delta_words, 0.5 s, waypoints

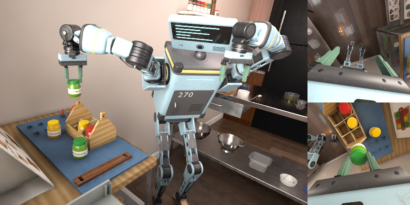R -348 265 924, -1 100 0, -84 0 -55, 45. L 377 197 910, 0 100 0, -96 0 -26, 110. Base. Camera 529, 3 35 94, 100 -8 0

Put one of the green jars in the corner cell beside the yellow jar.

R right 24 down 71 near 44 tipaway 0 close 10 L right 0 B500500500
